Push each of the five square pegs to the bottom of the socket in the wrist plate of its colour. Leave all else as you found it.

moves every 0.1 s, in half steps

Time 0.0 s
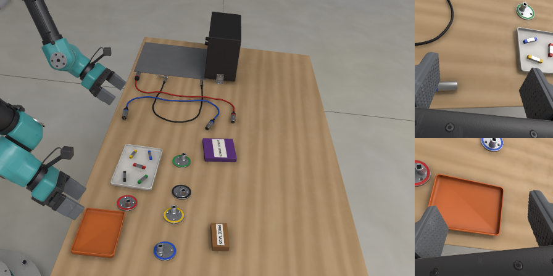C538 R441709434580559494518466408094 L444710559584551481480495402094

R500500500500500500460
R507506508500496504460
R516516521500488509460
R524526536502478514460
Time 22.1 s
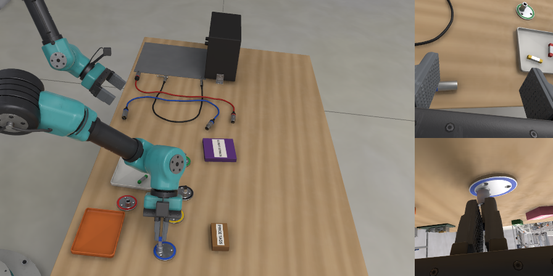C538 R491733429500582442600500500007 L444710559584551481480495402094

R500514500
R500512500
R500514500
R500518500
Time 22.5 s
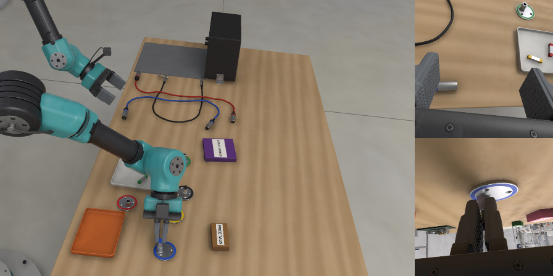C538 R491734429500581442600500499007 L444710559584551481480495402094

R500520500502500501500
R498518499
R500500500500500500500
R500500500502500501500
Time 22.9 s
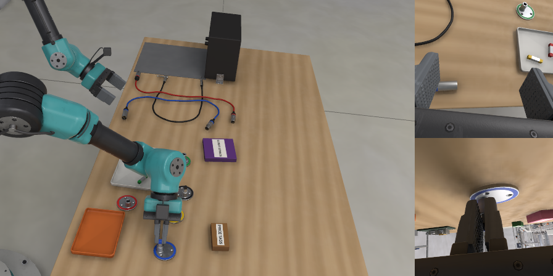C538 R491735429500581442600500499007 L444710559584551481480495402094

hold
hold
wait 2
R501500498500500500513
hold
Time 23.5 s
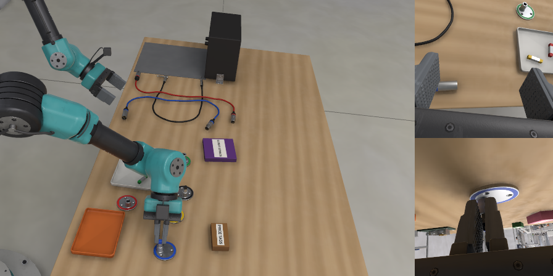C538 R491735429500582442600500499012 L444710559584551481480495402094

hold
hold
R498496504504500500505
R496484509511502501500
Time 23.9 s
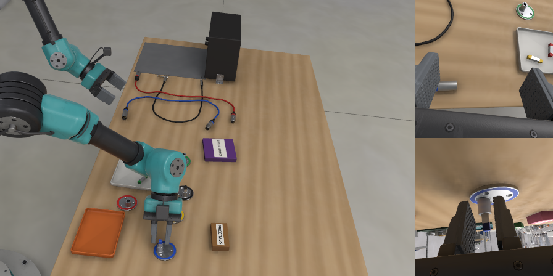C538 R491735429499582443600500499025 L444710558584551481480495402094

R496470518518504504500
R492466534529506505500
R486468547536506504500
R486474551537508502500
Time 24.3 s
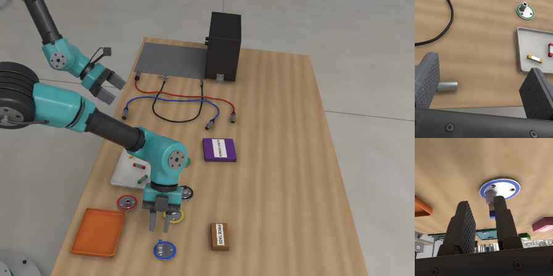C538 R489728436495592461600503496025 L444710559584551481480495402094

R485480553537508502500
R485482553538508501500
R485484553538508501500
R485486553537508498500
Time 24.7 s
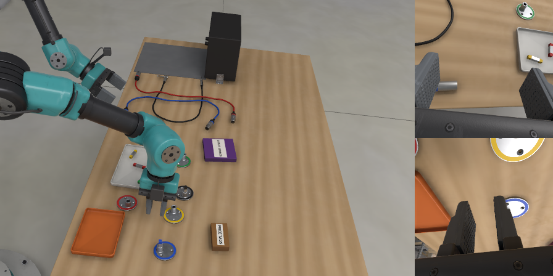C538 R486724447494599488599505492025 L444710558584551481480495402094

R485490553538508496500
R483492552538510496500
R483492552537512493500
R483494552536512491500
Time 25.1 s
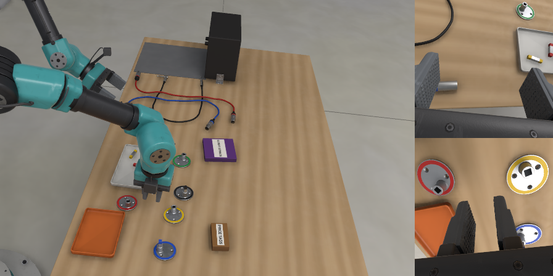C538 R483722459498599515599504486025 L444710559584551481480495402094

R484496550536512491500
R484498550536512491500
R482500549534514490500
R482502549533516487500
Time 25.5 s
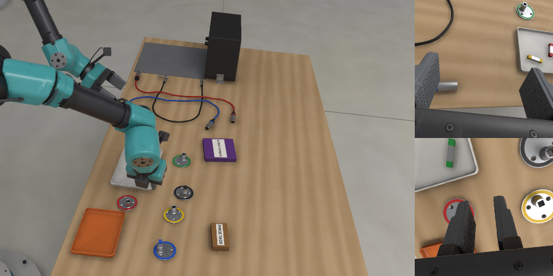C538 R479721470508591540597501477025 L444710559584551481480495402094

R485504548530516488500
R484506546530518488500
R484510546531520486500
R484514546531522486500
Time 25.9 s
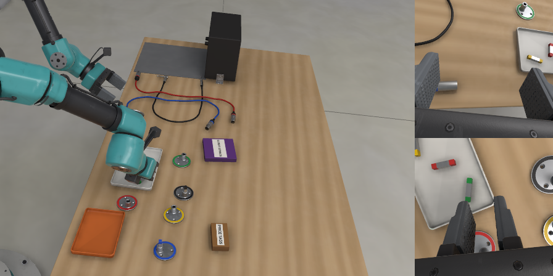C538 R476723481524578557593498464025 L444710558584551481480495402094

R484520541529520487500
R486524533525520490500
R490524524524520492500
R494522513520518492500
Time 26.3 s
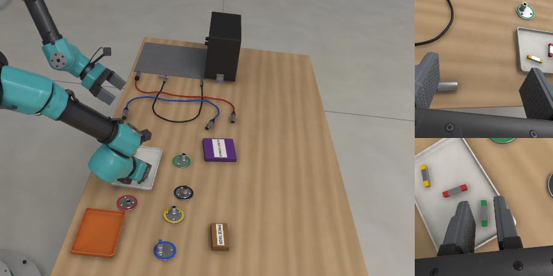C538 R473727489539564566587499450025 L444710559584551481480495402094

R497520505514516494500
R497514501509510495500
R498506499505502498500
hold
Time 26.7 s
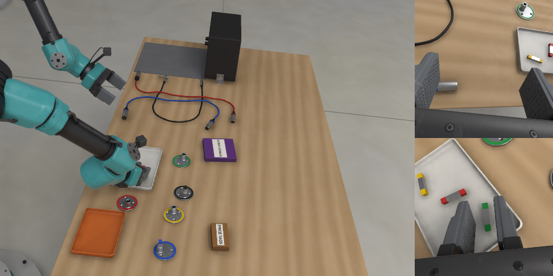C538 R473729489547557567582500443025 L444710559584551481480495402094

R500502500
hold
R499512502
R499524502500500500493
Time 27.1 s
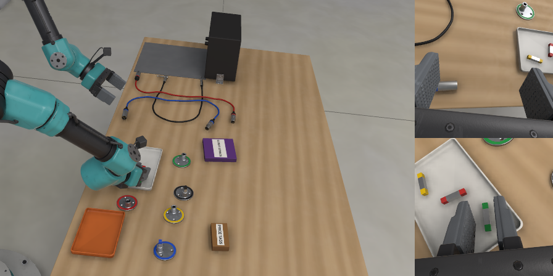C538 R473730490546557568583500444025 L444710559584551481480495402094

R499528502
R499522502
R499514502
R500508500
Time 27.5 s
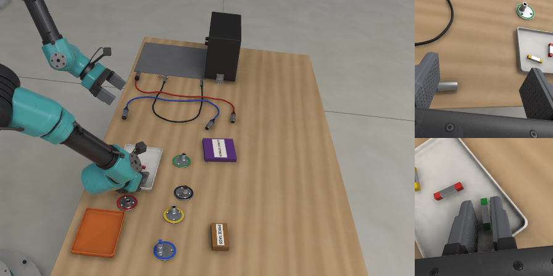C538 R473735490546557568583500444018 L444710559584551481480495402094

hold
hold
R500500500500498500482
hold
